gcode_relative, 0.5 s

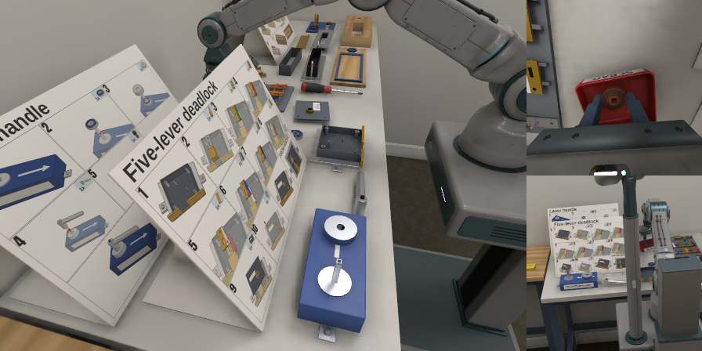R 735 -17 30, 0 0 -100, -20 98 0, 41. Base. Camera 420 712 452, 21 -74 -64, -97 -26 -2

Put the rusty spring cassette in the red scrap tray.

G91 G1 X0.6 Y0.7 Z-11.5 A0.0 B0.0 C0.0 S30.8
